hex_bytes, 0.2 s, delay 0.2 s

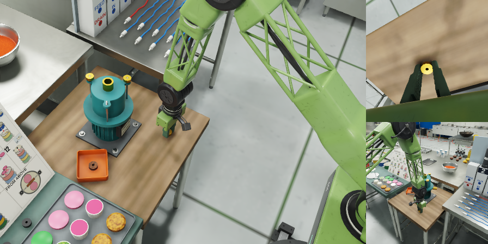R 95 1188 875, 0 100 0, -58 0 -81, 23. Base. Camera 1190, 10 78 62, 99 -12 0

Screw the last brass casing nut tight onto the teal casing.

80080175D8018036ABFFF800800800
